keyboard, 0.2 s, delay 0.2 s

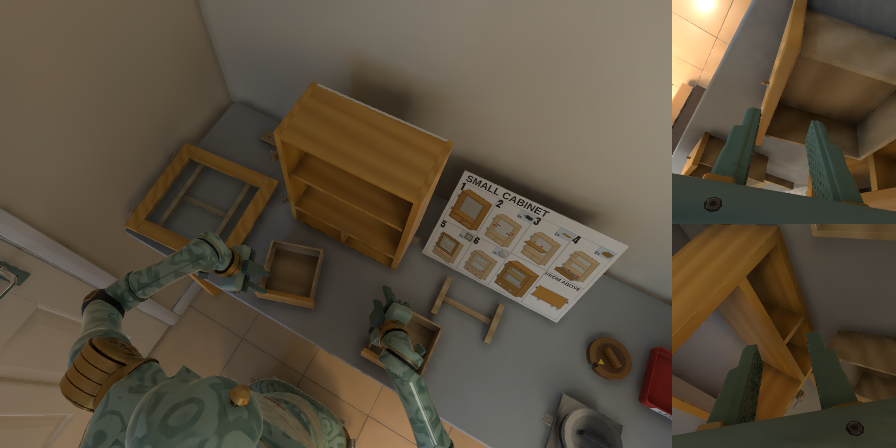R 110 1012 262, -8 62 78, -46 67 -58, 36. L -199 1055 315, 49 87 -9, 14 2 99, 36. Base. Camera 1181, -1 91 42, 100 1 0

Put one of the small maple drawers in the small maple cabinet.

R> d15 f15 s47 k11 q2 j5 L> d4 f3 s2 i1 e1
